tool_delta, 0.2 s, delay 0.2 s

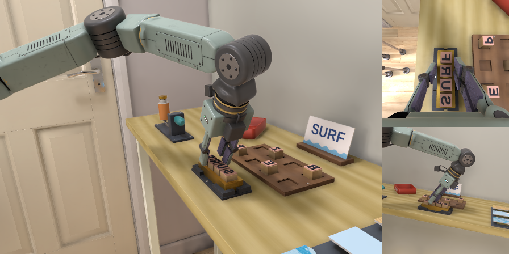R 35 248 616, -19 85 49, 93 -1 37, 37. Camera 303, -2 28 96, 100 7 0

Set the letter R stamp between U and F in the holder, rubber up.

R525497448500500500533
